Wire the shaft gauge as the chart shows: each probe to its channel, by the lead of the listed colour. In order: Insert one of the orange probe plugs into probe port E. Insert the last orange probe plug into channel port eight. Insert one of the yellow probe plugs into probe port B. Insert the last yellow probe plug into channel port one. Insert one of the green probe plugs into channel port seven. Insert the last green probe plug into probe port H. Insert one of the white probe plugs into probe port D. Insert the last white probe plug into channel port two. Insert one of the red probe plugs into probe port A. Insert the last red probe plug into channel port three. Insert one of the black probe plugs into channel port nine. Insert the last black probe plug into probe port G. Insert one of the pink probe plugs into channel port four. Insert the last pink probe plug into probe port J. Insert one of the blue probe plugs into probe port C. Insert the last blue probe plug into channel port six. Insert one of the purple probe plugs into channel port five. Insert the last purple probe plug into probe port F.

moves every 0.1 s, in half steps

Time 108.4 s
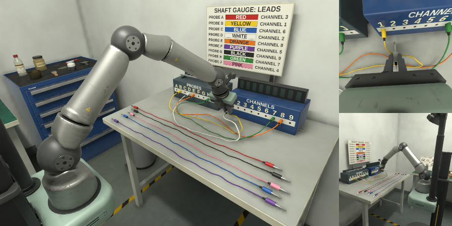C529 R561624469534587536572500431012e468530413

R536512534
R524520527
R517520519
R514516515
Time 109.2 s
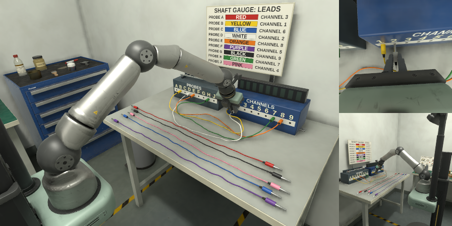C529 R570629478535587536572500431012e475542420

R518500517
R518500517
R518500517
R516500516
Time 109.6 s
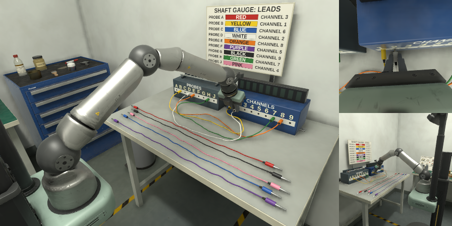C529 R573629480534587535572500431012e477546422

R518502517
R514502515
R514502512
R514502512
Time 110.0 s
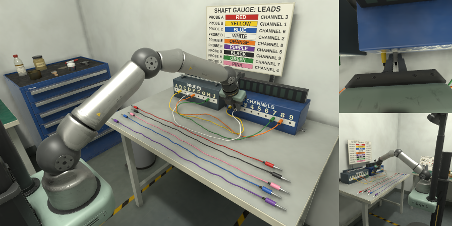C529 R574629482533587535572500431012e478548423

R510502510
R506502506
R502502501
R498502499
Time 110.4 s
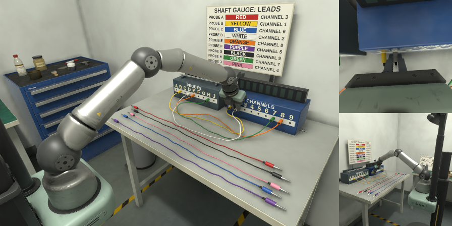C529 R574629482534587535572500431012e478547422

hold
R498500499
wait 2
R499500497500500500510
hold
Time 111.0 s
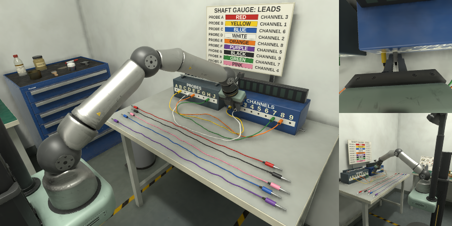C529 R574629482535587536572500431018e477547422

hold
hold
R498496499
R496488495
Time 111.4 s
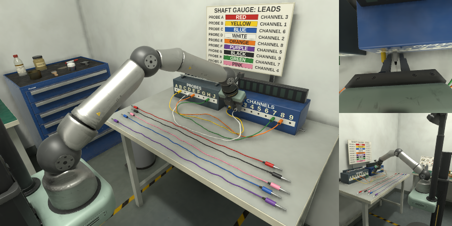C529 R574628481535587536572500431022e477546422

R491472492
R485454487
R465448489499494502500
R440450501499488502500
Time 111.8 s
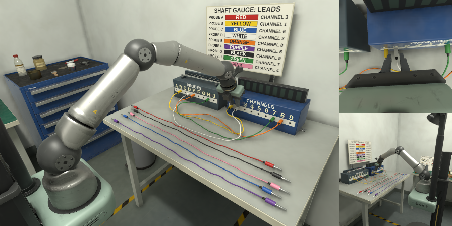C529 R569620479534587536573500432022e473539419

R419466517500480500500
R410486530500474500500e458454488
R407500535500468500500e466466490
R406502537500466500500
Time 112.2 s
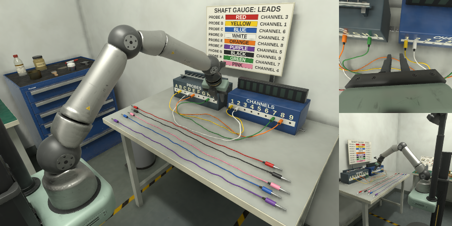C529 R550615485527587542585500447022e464529416

R408502538499464502500
R407502539499464502500
R408502538500466500500
R409500536500466500500
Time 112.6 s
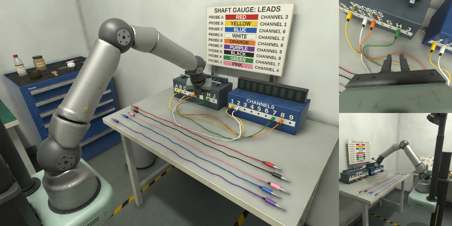C529 R530616493515587548596499471022e459524413

R409502536499464502500
R408502538501464503500
R408504538502464501500
R408502538500464500500
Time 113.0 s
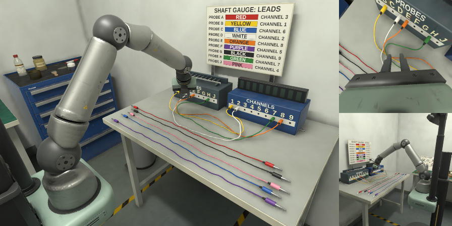C529 R509616501501587550600500498022e456522412

R406502537500466500500
R408502538500466500500
R409502536499466502500e486502517
R409502536499464502500e486504520
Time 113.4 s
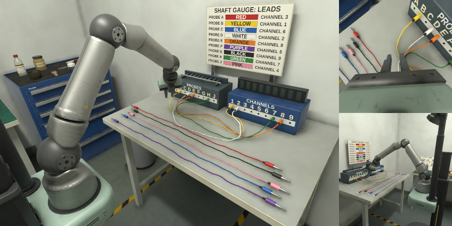C529 R489617509488587548597500525022e453521415

R408502538500464500500e489504519
R408502538500466500500e490506522
R408502538502466501500e489510524
R409502536502464501500
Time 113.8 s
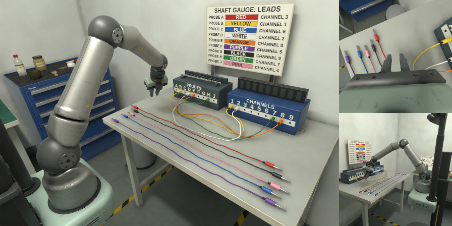C529 R468617517475587543587500550022e450523419

R409502536500466500500
R406502537500470500500
R413512536500476500500
R429528529500482500500
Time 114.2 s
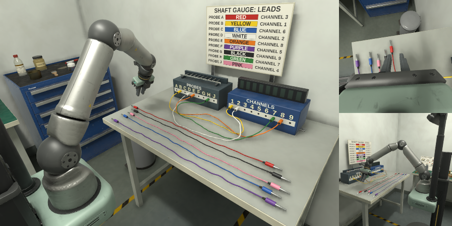C529 R450618524467587537574500567022e447526426

R450540520500490500500
R474544510500496500500
R488538505
R497526501
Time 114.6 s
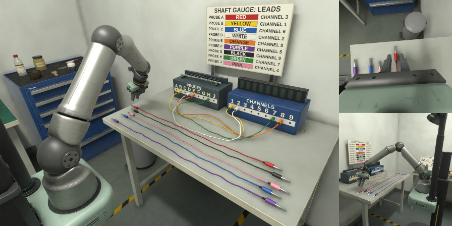C529 R441627528464587535569500572022e447530431

R500514500
hold
hold
hold
hold
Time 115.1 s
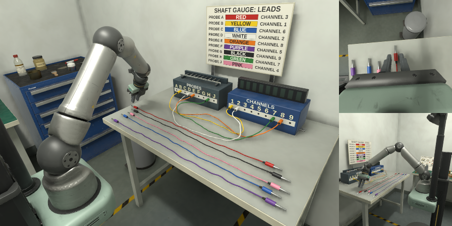C529 R441629528464587535570500572022e448531432

hold
R500508500
R500516500
R500526500
R500534500500498500500
